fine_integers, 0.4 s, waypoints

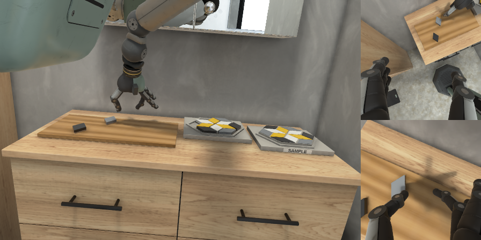R 690 -54 78, 44 14 -89, 42 -91 7, 52, tips 0 -36 145, 23 102 129, 0 33 147, -23 97 134. L 425 265 333, 41 -13 -90, -51 -85 -11, 126, tips 0 76 145, 23 -74 147, 0 -74 147, -23 -74 147. Base. Camera -208 -209 315, 96 -4 -29, -2 -100 7
69005,-5417,7831,-29426,-6685,-7326,5170,0,-3593,14491,2303,10228,12930,0,3347,14705,-2303,9715,13389,42547,26498,33348,29292,-8468,6925,12610,0,7575,14486,2303,-7408,14653,0,-7409,14653,-2303,-7409,14653,0,0,0

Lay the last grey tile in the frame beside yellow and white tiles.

68372,703,6354,-29119,-6318,-7148,5186,0,-3638,14523,2303,10153,13008,0,3383,14710,-2303,10191,12937,42551,26486,33338,29289,-8474,6939,12610,0,7576,14485,2303,-7410,14652,0,-7410,14652,-2303,-7410,14652,-62,-54,-2
